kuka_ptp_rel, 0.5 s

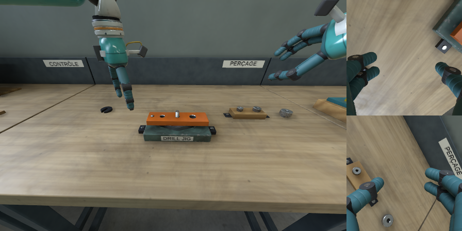R joints 51 86 -49 122 -135 41 -88, 540 -290 1015, 78 22 -58, 61 -47 64, 60, tips 0 -39 145, 12 38 146, -12 38 146. L joints 77 43 -59 83 -101 95 -96, 519 142 929, 1 -1 -100, -86 -51 0, 84, tips 0 55 146, 12 -47 146, -12 -45 145. Torso joints 486. Base. Head 0 32. Camera 198 0 1064, 85 0 -53, 0 -100 0

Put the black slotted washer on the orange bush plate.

R: PTP_REL {A1 -0.05, A2 0.07, A3 0.01, A4 0.01, A5 0.00, A6 -0.09, A7 0.01}
R: GRIP(60.0)
L: PTP_REL {A1 -2.60, A2 4.16, A3 0.52, A4 -12.99, A5 -0.80, A6 -3.43, A7 3.14}
L: GRIP(54.2)
L: SET_thumb({thumb_x 0.0, thumb_y -14.0, thumb_z -9.2})
L: SET_index({index_x 0.0, index_y 10.6, index_z -13.7})
L: SET_middle({middle_x 0.0, middle_y 8.0, middle_z -10.5})
